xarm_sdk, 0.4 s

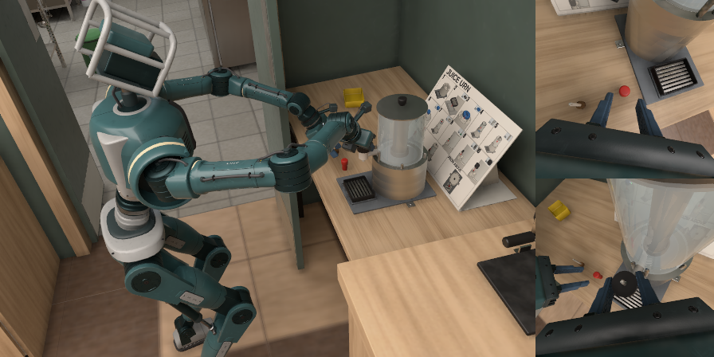R 645 -146 188, 56 34 -76, 52 -86 0, 38. L 627 8 81, 43 -36 -83, -64 -77 0, 40. Base. Camera 6 -1206 1080, 22 75 -63, 92 -37 -12
right.set_servo_cartesian([644.8, -145.7, 188.3, 179.9, -40.7, 31.3])
right.set_gripper_position(296)
left.set_servo_cartesian([626.8, 8.1, 81.2, -179.8, -34.0, -40.0])
left.set_gripper_position(312)
base.move(0.0, 0.0, 0.0)

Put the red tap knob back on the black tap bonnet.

right.set_servo_cartesian([643.2, -145.1, 187.3, 179.9, -40.2, -4.1])
right.set_gripper_position(1)
left.set_servo_cartesian([626.6, 8.2, 81.4, -179.8, -34.0, -40.0])
